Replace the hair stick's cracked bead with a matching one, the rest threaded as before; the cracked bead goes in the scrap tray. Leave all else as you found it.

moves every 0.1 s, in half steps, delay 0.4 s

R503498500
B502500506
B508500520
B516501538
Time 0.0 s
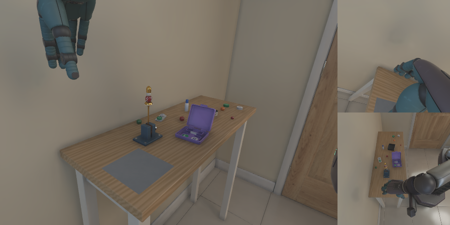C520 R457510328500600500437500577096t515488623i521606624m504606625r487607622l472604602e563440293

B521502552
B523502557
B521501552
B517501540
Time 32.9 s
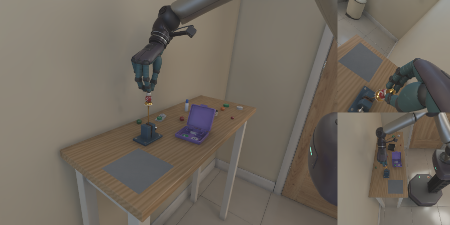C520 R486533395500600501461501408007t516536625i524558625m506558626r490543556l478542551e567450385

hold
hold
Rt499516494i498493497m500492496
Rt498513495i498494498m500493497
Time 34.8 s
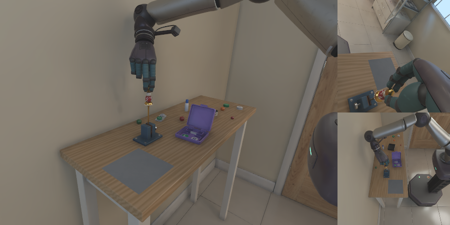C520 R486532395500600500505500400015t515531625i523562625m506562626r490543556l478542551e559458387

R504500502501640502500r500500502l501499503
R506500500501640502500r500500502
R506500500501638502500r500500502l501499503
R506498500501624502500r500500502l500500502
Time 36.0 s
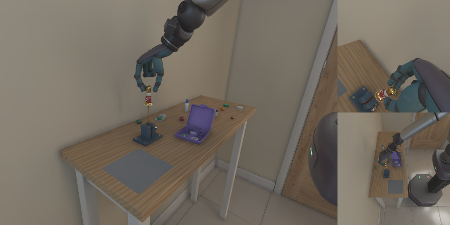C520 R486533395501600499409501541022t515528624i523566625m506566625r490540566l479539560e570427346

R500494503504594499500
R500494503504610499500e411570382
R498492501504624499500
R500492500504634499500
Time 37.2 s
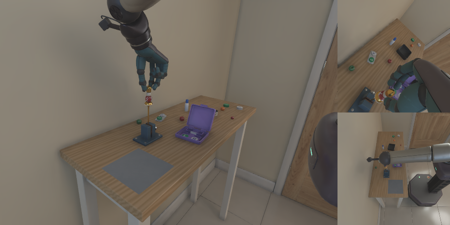C520 R486532395499600500569501573022t515528624i523566625m506566625r490540566l479539560e529458315

R504498499499504498500
hold
hold
R503498500500498500500t500502500i500498500m501498500
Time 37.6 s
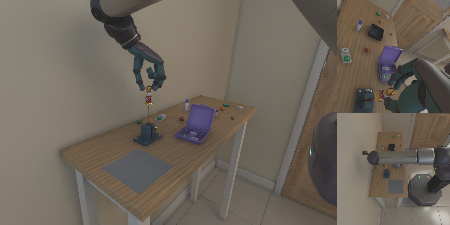C520 R486532395500600500592500539022t515528624i523566625m506566625r490540566l479539560e525464321

R503498500500496500500t500504500i500495500m501496500
R503498500500490500500m500496500
R503500500500480500500t499504500i500495500m500495500
R503500500498444501500t499504500i500495500m500495500
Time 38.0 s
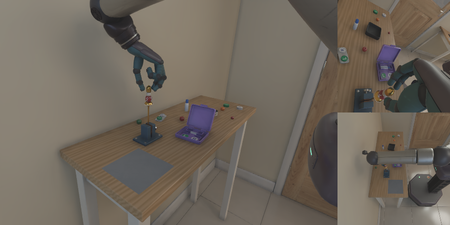C520 R486532395501600500592499538022t515528624i523566625m506566625r490540566l479539560e525465322

R503498500500406503500i500495500
R504496499501378502500t500499500i500498500m499500500
R504498499501366502500t501506498i499497499m500497499r500500499l500500499
R503498497502362499500t502513495i499495497m500495497r500500497l500500497
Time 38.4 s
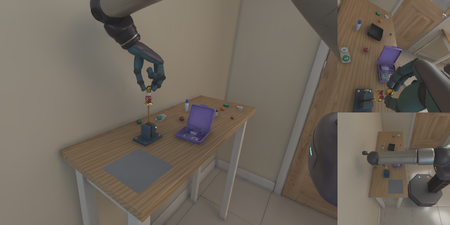C520 R486532395501600500589499546013t515532624i524560626m506561625r490540566l479539560e526462319

R503498497502360499500t502518494i498492497m500492496l501500497
R504498499501360502500r500500497
R504498499501362502500r500500497l501501497
R504498499501380502500i499492497
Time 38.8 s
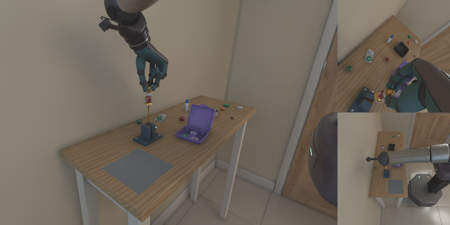C520 R486532395500600499541501591010t515533624i524558626m506559625r490540565l479539559e539448310

R504496499501400502500t501515495r500500497e584446612
R504496499501414502500r500500497l500500498e573464608
R503496500501420502500e567476611
R503496500500422503500e564486613
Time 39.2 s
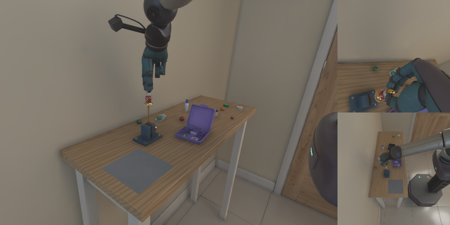C520 R486533395501600499472502596008t516535624i523558625m506558624r490540562l479539556e551435318

R504496502500424503500r500501498l500501498e559496610
R504496502500424503500e552504602
R503498500500416503500
R503496500500406503500r499501499l500501499
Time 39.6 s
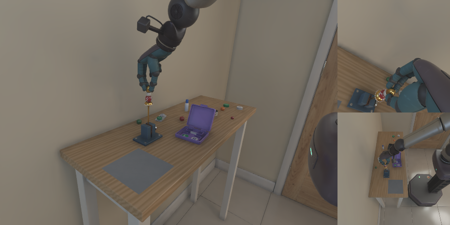C520 R486533395502600500422501563008t515535624i524558625m506559625r491540559l479540553e567427341

R501496502498392501500
R501496502497380503500e510554614
R501496502497372503500t501515495r500502499
R501496502498372504500
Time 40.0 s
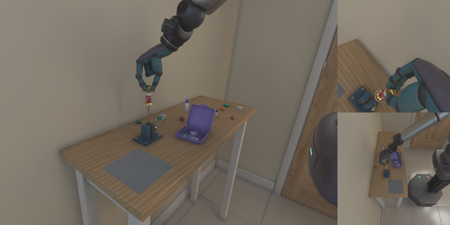C520 R486533395501600500402501521008t515535624i524558625m506559625r491541557l479541551e575429358

R501498502500388503500
R503496500498426501500
R503494500500462500500
R504492499t501514495
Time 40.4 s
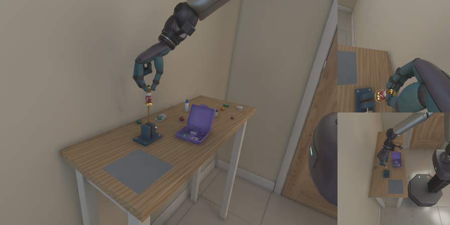C520 R486532395501600500411501454008t515535624i524557625m506559625r490543556l478542551e576438376

R503492500t501510497i499495498m500495498
hold
hold
hold
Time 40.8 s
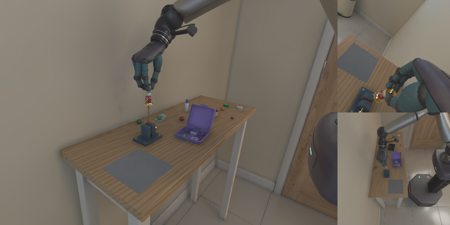C520 R486532395500600500437500422008t515535624i524558625m506559625r490543556l478542551e572444382

hold
hold
hold
R502500499
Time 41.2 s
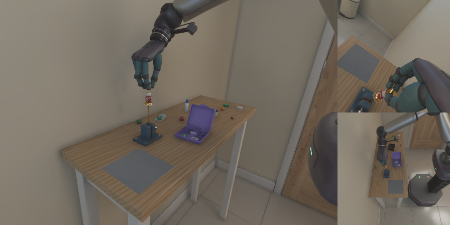C520 R486531395500600500438500421008t515535624i524558625m507559625r490543556l478542551e572444382

hold
hold
R503500500
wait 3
R500482487500504500500
R497474471500508500500
R492500444500520500500
R488544421500532500500
R486580409500542500500
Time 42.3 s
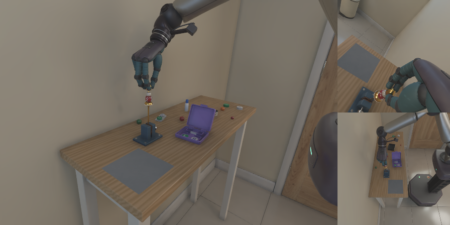C520 R486531395500600500438500422008t515535624i524558625m507559625r490543556l478542551e572444382

R488598411500548500500t501511496
R491610424500548500500t501513496i498494498m499494498
R494620437500548500500t501515495i498493498m499493497
R495628454500548500500m499492497
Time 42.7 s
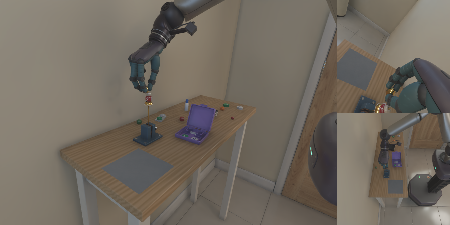C520 R484535384500600500426500432008t515535624i524558625m507559625r490543556l478542551e573440377

R498628470501544502500i498492497
R500614482501532502500
R501592492501520502500
R503564497
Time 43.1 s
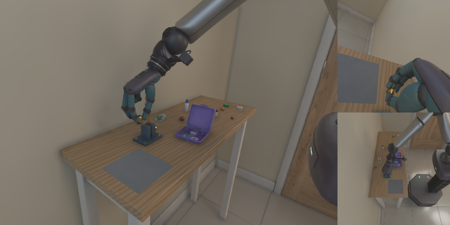C520 R482555373501600500410500456008t515535624i524558625m506559625r490543556l478542551e568443377

R503540500t501510497i499495498m500495498
R503520500
hold
Rt500510497
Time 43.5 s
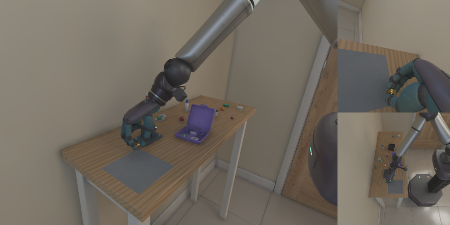C520 R481572370500600500405500470008t515535624i523558625m506558625r490543556l478542551e563452384

Rt500511496i499494498
Rt500510497
Rt500512496m500494497
Rt500506498i499497499m500497499
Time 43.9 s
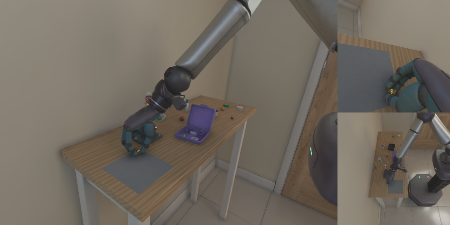C520 R482575370500600500405500470008t515535624i523558625m506558625r490543556l478542551e562455386

Rt500500501i499500500m500500501
Rt500498500i500502500m500502500
Rt500496500i500504500m500504500
R502494499t500493500i500508500m500508500r500499502l500499501
R502480499t500492500i500507500m500508500r500496503l501497503
R503458500t500495500m500505500r500499505l501498505
R503434503r500499504l500499504
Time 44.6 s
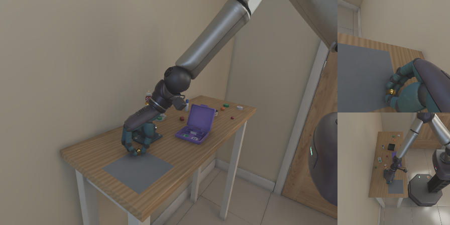C520 R481575370500600500405500470011t515533624i523559625m506559626r490543556l478542551e562455386

R506414516r500501505l500500502e524436448
R508398535r500499505l500501503
R513392552
R514390564r500500502
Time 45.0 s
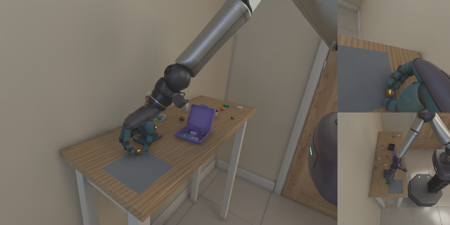C520 R481571371500600500405500470026t515526624i523567625m506568625r490541560l479539554e564450383

R515390571r500500501l500500501
R517390572
R516396575l500499501
R515404574
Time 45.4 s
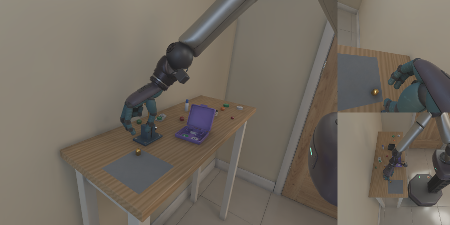C520 R483555377500600500405500470027t515526624i523567625m506568625r490540565l478540558e570439374

R515436561
R511484538l501500501
R506520516
R503534503
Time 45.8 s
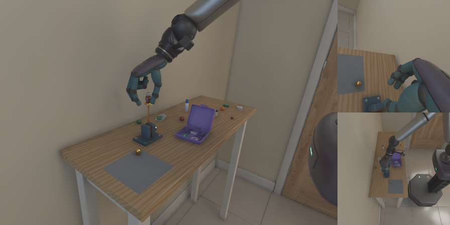C520 R485539387500600500405500470027t515526624i523567625m506568625r490540566l478540558e575435370

R501526502
R502514499
hold
hold
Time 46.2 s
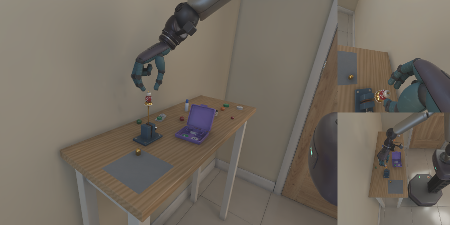C520 R486534395500600500405500470027t515526624i523567625m506568625r490540566l479539560e577435372

hold
Rt500504500i500496500m501495500
hold
Rt500504500m500495500
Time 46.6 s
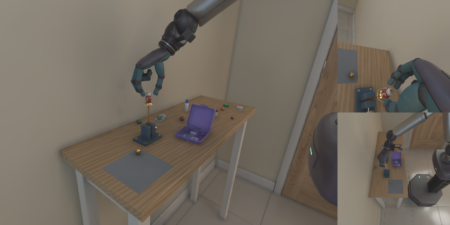C520 R486536395500600500405500470027t515526624i523567625m506568625r490540566l479539560e576436372

Rt500504500i500496500m500495500
Ri500496500m500495500
Rt500503500i500496500m500495500
Rt500503500i500496500m500495500
Rt500504500i500496500m500495500
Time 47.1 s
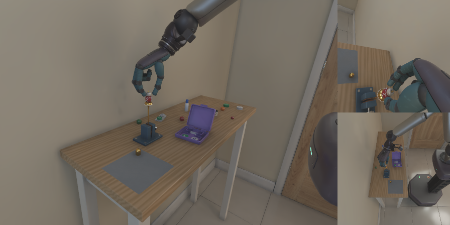C520 R486536395500600500405500470019t515529624i523564625m507563625r490540566l479539560e576436372

Ri500495500m500500499
R503496500t500501500i500499500m500498499
R503484500t500506498i500498499m499496498r500500499l500500499
R503468500t501508497i499498498m499495498r500500497l500500497
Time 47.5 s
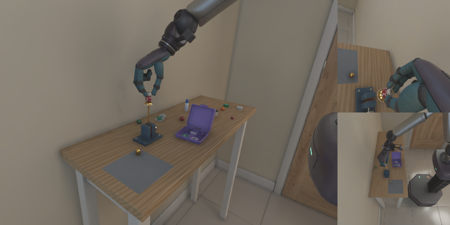C520 R486536395500600500405500470010t515533624i523559625m507557626r490540566l479539560e576436372

R505452496
R504452489i499496499m500495498r500500497
R506488466r500500497l501500498
R509532443t499507499l501501498
